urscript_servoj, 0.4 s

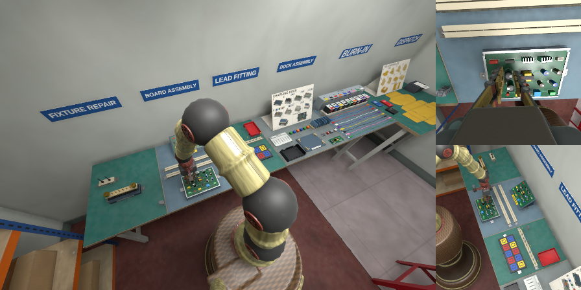R joints -16 13 42 100 -1 24 20, 482 132 862, 0 -1 -100, -6 -100 1, 24. Torso joints 261. Base. Camera 45 161 1745, 55 -27 -79, -43 -90 0
servoj([-0.2857, 0.2339, 0.7348, 1.7539, -0.0110, 0.4162, 0.3537])
rq_move(208)
set_torso([0.261])
set_base([0.000, 0.000, 0.0000])

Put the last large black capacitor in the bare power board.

servoj([-0.2860, 0.2139, 0.7259, 1.7653, -0.0110, 0.4335, 0.3539])
set_base([0.000, 0.000, -0.0001])
